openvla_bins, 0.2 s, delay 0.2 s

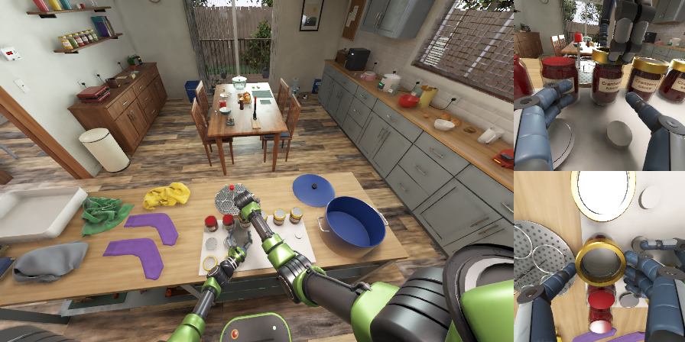R -68 238 950, 0 70 71, 20 70 -69, 65, tips 0 -40 145, 12 43 147, -12 41 147. L -89 336 927, 6 -62 78, 100 4 -5, 76, tips 0 47 145, 12 -46 147, -12 -46 147. Base. Camera 1834, 0 -70 -71

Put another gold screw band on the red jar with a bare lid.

128 129 129 128 139 140 99 128 128 128 128 128 128 128 128 128 129 117 141 128 124 124 155 128 128 128 128 128 128 128 128 128 128 128 128
